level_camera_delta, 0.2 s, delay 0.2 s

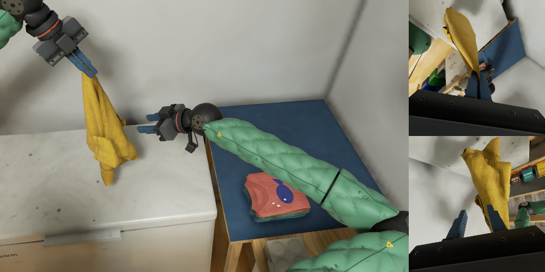R -156 645 658, -84 42 34, -38 0 -93, 44. L -271 452 642, 47 88 6, 65 -38 66, 3. Camera 945, 2 73 69, 100 -3 0

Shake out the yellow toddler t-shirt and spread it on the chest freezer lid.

R495505501500501500500 L500499499500500500497
